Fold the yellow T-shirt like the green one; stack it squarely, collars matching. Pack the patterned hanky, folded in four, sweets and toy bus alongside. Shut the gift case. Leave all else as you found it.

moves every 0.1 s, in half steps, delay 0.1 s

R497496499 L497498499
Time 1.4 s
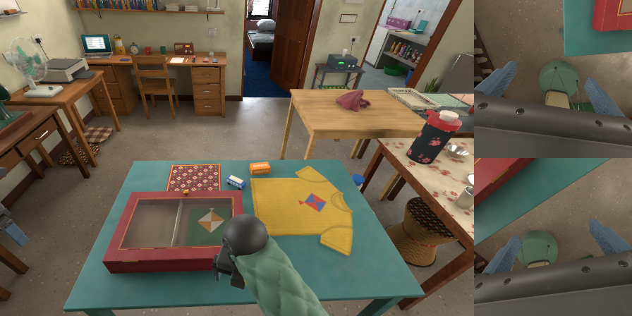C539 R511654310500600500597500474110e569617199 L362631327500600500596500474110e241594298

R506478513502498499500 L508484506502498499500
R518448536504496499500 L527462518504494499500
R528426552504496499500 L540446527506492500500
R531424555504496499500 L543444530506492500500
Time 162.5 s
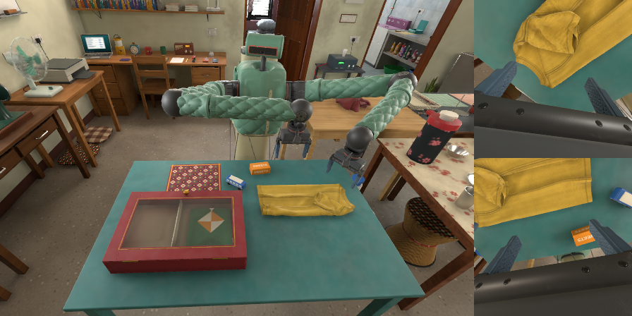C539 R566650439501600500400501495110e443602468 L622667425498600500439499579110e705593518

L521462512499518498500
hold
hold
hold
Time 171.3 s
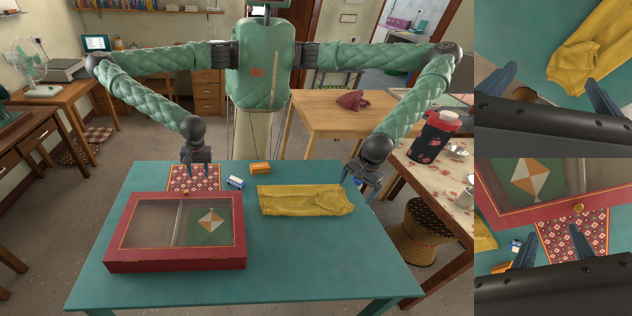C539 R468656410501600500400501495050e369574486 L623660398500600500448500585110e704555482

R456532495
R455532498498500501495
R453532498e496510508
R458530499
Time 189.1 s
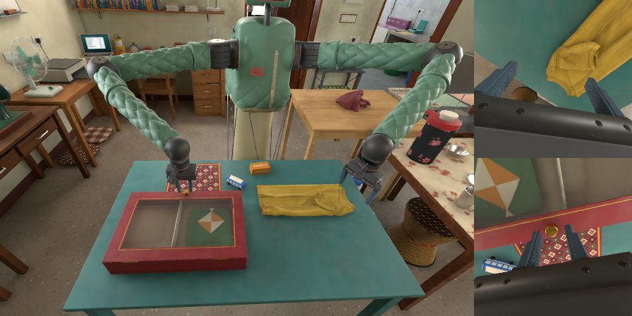C539 R455675408501600500400501495037e366580491 L622660398500600500448500585110e704554482

hold
hold
R503496503500500500487
hold
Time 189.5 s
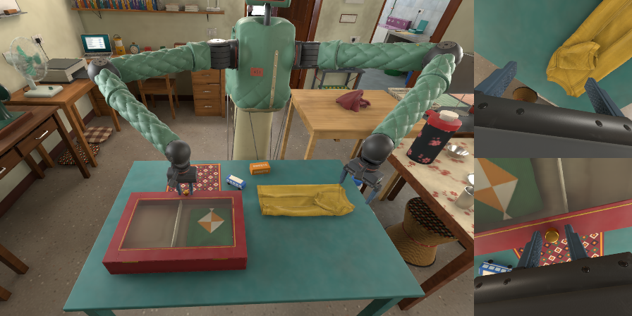C539 R455678408501600500400501495037e367581490 L622660398500600500448500585110e704554482

R501496502
hold
R501496502500502500488
hold
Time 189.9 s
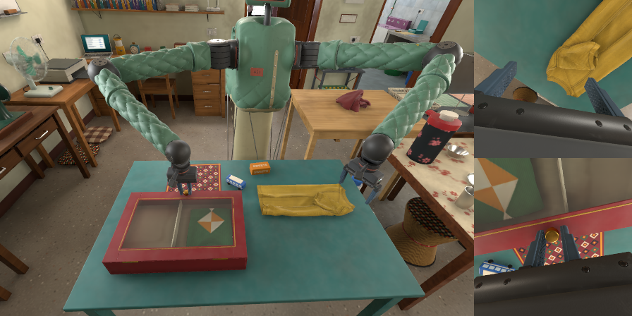C539 R455678408501600501400501495022e367581490 L623660398500600500448500585110e704554482

hold
R501496502498500501490
R501496502498500501490
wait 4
R503488501501500502500
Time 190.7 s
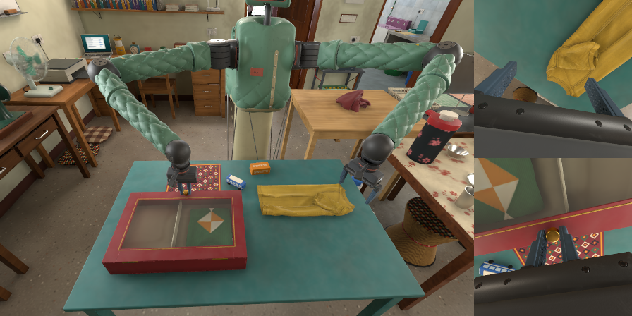C539 R455678408501600500400501495021e367581490 L623660398500600500448500585110e704554482

R503476501
R501458497
R503444495
R503430489503500501500e510476484 Le489506487
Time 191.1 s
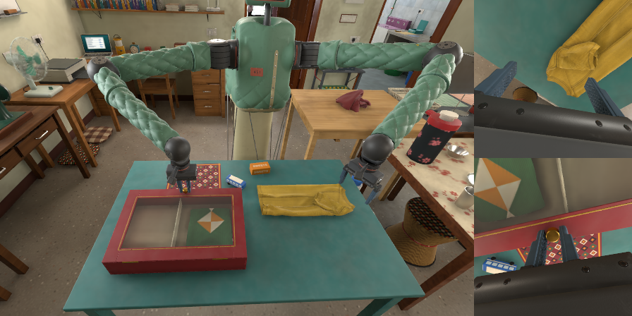C539 R455673407500600501400500495021e367580490 L622660398500600500448500585110e704554482

R503420484504500501500e514472479
R503416476504500501500e515472476
R503418472504500501500e520478470
R504420467506500500500e524476465
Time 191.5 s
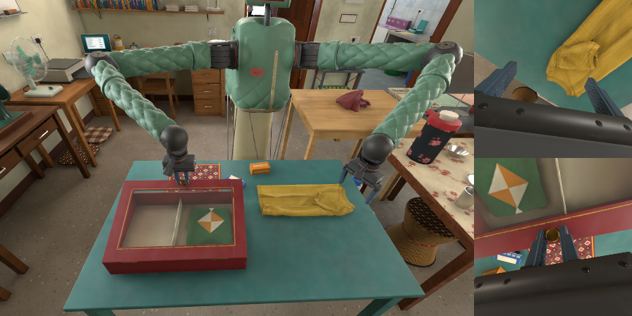C539 R455655403500600505400500495021e368573488 L623660398500600500448500585110e704554482

R505424463506500500500e527474462
R503426459504500501500
R503426453504500501500
R505432450504500501500
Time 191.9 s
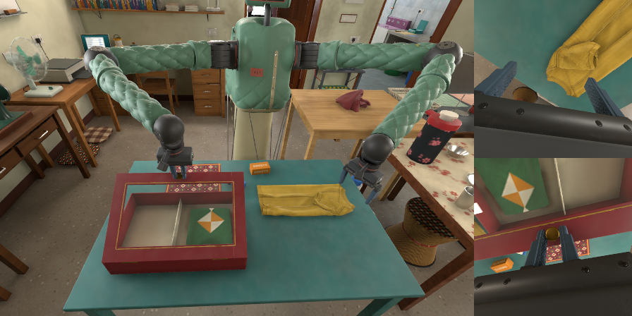C539 R456642396500599510400500495021e371569484 L622660398500600500448500585110e704554482

R503434446504500501500
R504438442504500501500
R504442440506500500500
R504444434504500501500e554478440
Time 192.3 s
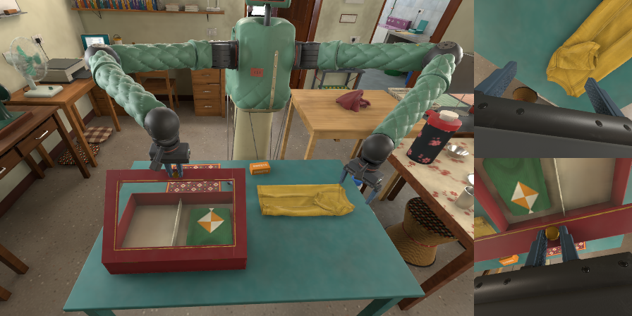C539 R456628383499599516400500495021e379564475 L623660398500600500447500585110e704554482

R505448431504500501500e558480439
R505456431504500501500e562484438
R504460429504500501500
R505464427504500501500
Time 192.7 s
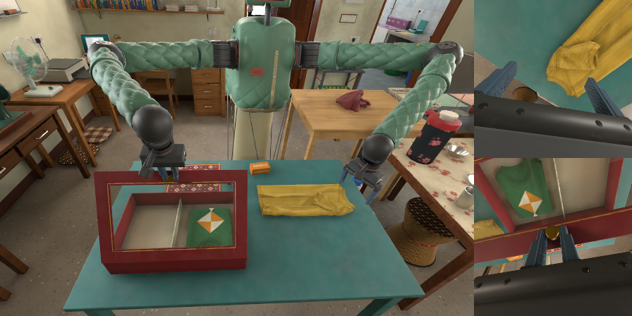C539 R457619368499598521400500495021e389559465 L623660398500600500448500585110e704554482

R505468425
R505474425500500500500
R504478421
R504484423e590500433
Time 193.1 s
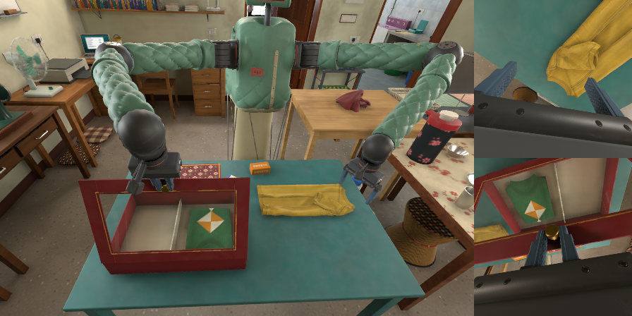C539 R458613352499597523400500495021e402558454 L623660398500600500448500585110e704554482

R504488421
R505494418
R504498423
R504500442
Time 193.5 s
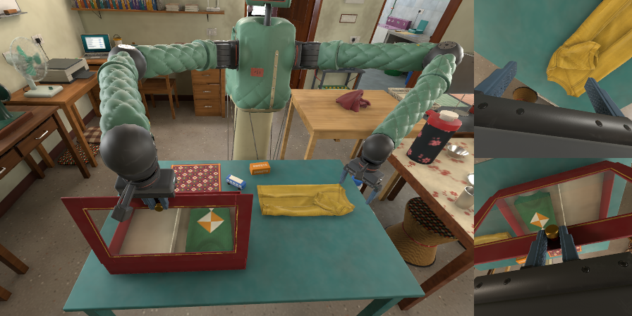C539 R459612337498597523400500495021e414557447 L623660398500600500447500585110e704554483

R503502459
R502500474
R500500481
R501498489
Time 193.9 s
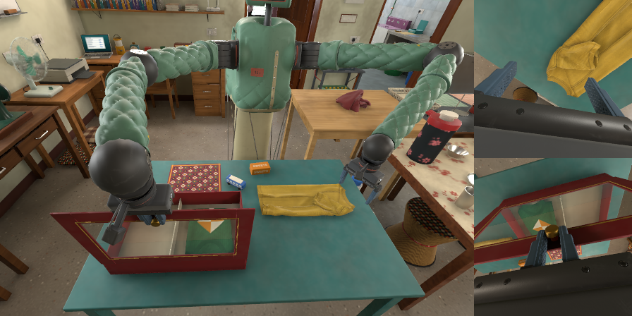C539 R459613327498598522400500495021e427559440 L623660398500600500448500585110e704554483

R501498497500500500500
hold
hold
L467478496500506500488
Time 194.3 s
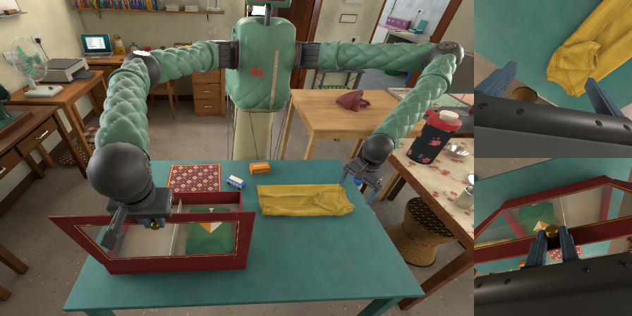C539 R459613326498597522400500495021e428559439 L623660398500600500448500585110e704554483

L434460490500512500476
L413450484500516500500e442482443
L415454486500516500484e437482443
L416450488500516500500e436482445
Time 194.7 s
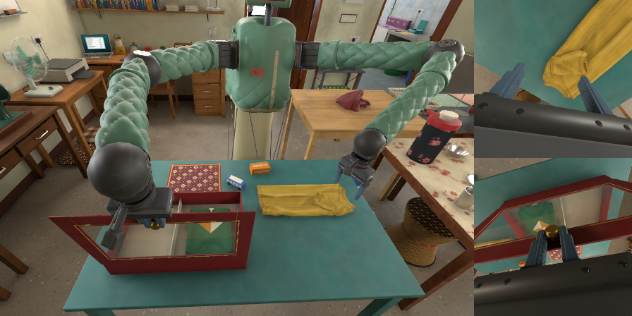C539 R460613326498597522400500495021e428559439 L607652395500600500456500590073e696549475

L418452489500514500488e436488447
L418450487498514501500e435486450
L417450485498516501488
L418452487500516500500
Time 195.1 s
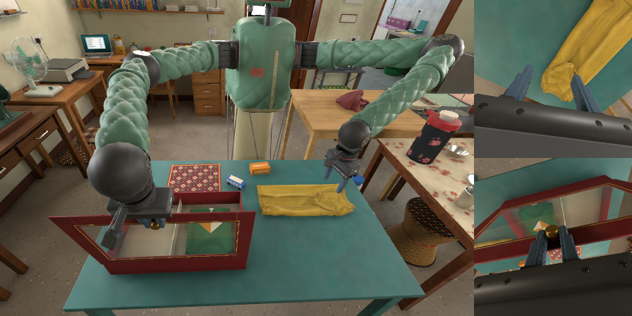C539 R460613326498597522400500495021e428559439 L590642391500600500466500594049e685544467

L418454489500516500488e429492452
L418452487500516500500e428490454
L418450487500514500487e429490458
L420452488500514500500e428494458
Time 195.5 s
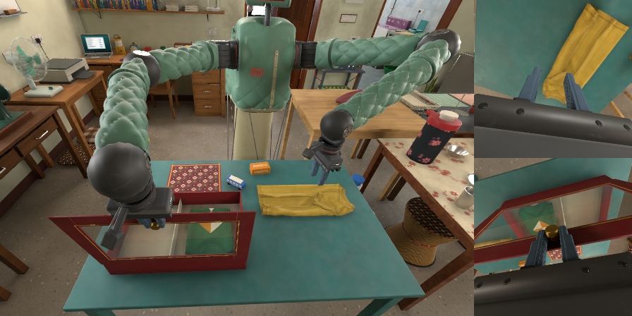C539 R460613326498597522400500495021e428559439 L573633388500600500477500597024e672540459

L420452488498516501488e428496460
L418452487498516501500e426500461
L420452486500516500488e422500462
L418450487500516500500e421498465
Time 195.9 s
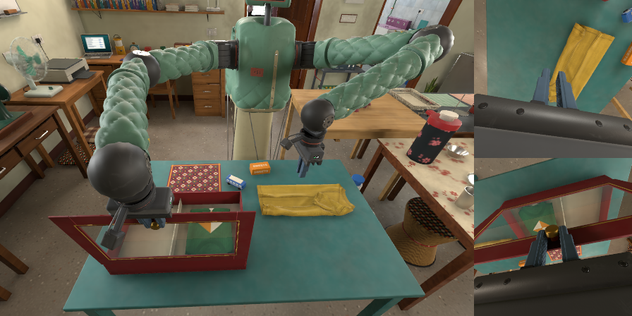C539 R460613326498598522400500495021e428559439 L558625385500600500487500599002e663537455

L422454486498514501500e422500467
L428468473496508501500e422508467
L435482456494502500500e419518465
L439490448492500501500e417522466
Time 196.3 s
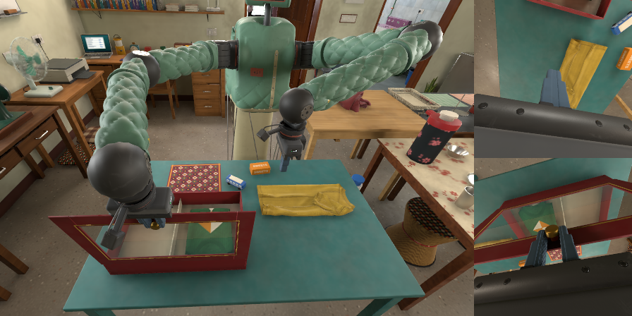C539 R459613326499598522400500495021e428559439 L540617378500600498495502600000e644534448

L438492447490500501500e416522469
L436490447490500501500e412522470
L437490449491500499500
L435488450489500499500
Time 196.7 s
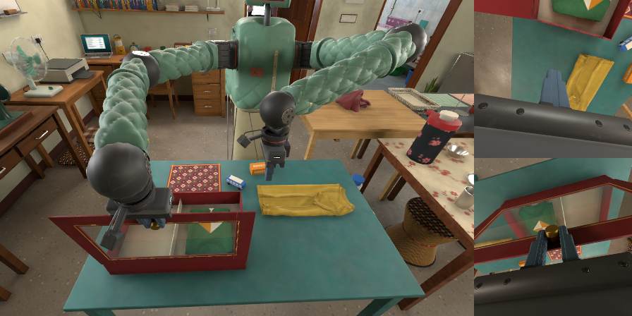C539 R459613326499597522400500495021e428559439 L529616368500600493495507600000e633535444

L437490449490500501500
L438490447490500501500e405528480
L443492447492500501500
L457492453494500500500
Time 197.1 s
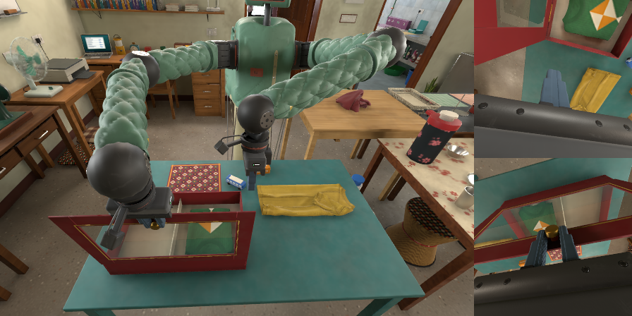C539 R459613326499597522400500495021e428559439 L515615356501599487495513599000e618538440

L481494460
L494496462
L494496462
L493496465
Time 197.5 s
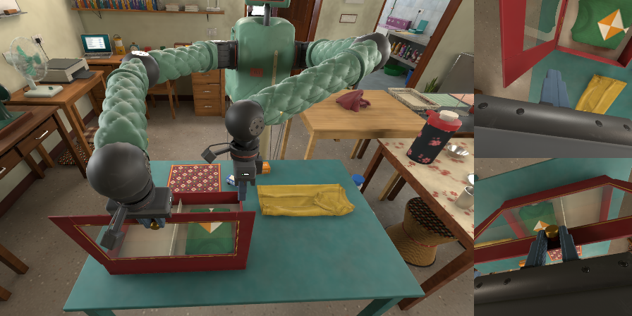C539 R459613326499597522400500495021e428559439 L510614346501599485495515599000e605542438

L491496467e438540491
L496498480e449532493
L500496494
hold
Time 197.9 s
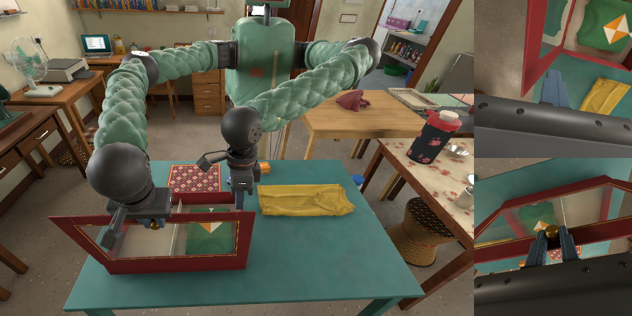C539 R459613326499597522400500495021e428559439 L509614341501599485495515599000e600544438

hold
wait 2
L503498503
L505496503
L505496503
